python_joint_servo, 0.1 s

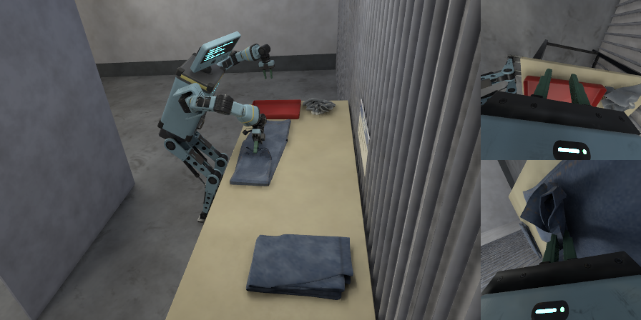R joints -42 144 42 104 73 -101 66, 493 -408 52, -1 -82 -58, 0 58 -82, 10. L joints 115 79 -68 106 92 -102 -64, 456 462 181, 9 0 -100, 100 -3 9, 35. Torso joints 364. Base. Camera 866 -2112 1127, -22 81 -54, 97 20 -10
right.servo_j([-0.725, 2.512, 0.735, 1.822, 1.272, -1.764, 1.159])
right.gripper.move(0.010)
left.servo_j([2.015, 1.375, -1.191, 1.855, 1.597, -1.786, -1.120])
left.gripper.move(0.035)
torso.move(0.364)
base.move(0.000, 0.000, 0.000)

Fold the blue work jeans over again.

right.servo_j([-0.722, 2.516, 0.739, 1.824, 1.277, -1.768, 1.160])
right.gripper.move(0.037)
